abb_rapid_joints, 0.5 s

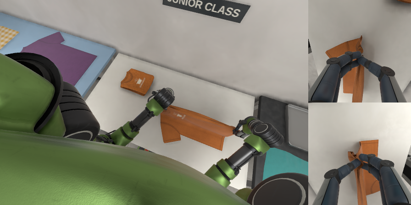R joints 28 -11 123 19 -76 153, 414 -360 184, 0 0 -100, -100 -1 0, 0, tips 0 -6 142, 12 7 144, -12 7 144. L joints -29 -11 123 -19 -77 -152, 410 77 184, 0 0 -100, 100 1 0, 0, tips 0 4 141, 12 -5 144, -12 -6 144. Torso joints 748. Base. Camera 87 22 930, 38 16 -91, 38 -93 0
T_ROB_R: MoveAbsJ [28.2,-10.9,123.0,18.7,-76.4,152.8], vmax, fine, tool0;
T_ROB_R: g_MoveTo 0.0;
T_ROB_R: Set_thumb [0.0,-5.7,142.0];
T_ROB_R: Set_index [11.5,6.7,144.0];
T_ROB_R: Set_middle [-11.5,7.3,144.4];
T_ROB_L: MoveAbsJ [-29.0,-11.2,123.2,-18.9,-76.6,-152.1], vmax, fine, tool0;
T_ROB_L: g_MoveTo 0.0;
T_ROB_L: Set_thumb [0.0,4.5,141.0];
T_ROB_L: Set_index [11.5,-4.8,144.1];
T_ROB_L: Set_middle [-11.5,-5.7,144.2];
Set_torso [747.7];
Set_base [0.0,0.0,0.0];

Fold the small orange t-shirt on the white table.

T_ROB_R: MoveAbsJ [29.4,-12.0,126.1,19.1,-78.8,152.5], vmax, fine, tool0;
T_ROB_R: Set_thumb [0.0,14.8,129.8];
T_ROB_R: Set_index [11.5,-10.5,135.1];
T_ROB_R: Set_middle [-11.5,-11.2,135.0];
T_ROB_L: MoveAbsJ [-30.2,-12.2,126.2,-19.4,-79.0,-151.7], vmax, fine, tool0;
T_ROB_L: Set_thumb [0.0,-15.5,128.9];
T_ROB_L: Set_index [11.5,11.6,135.6];
T_ROB_L: Set_middle [-11.5,12.1,135.0];
Set_base [0.0,0.1,0.0];
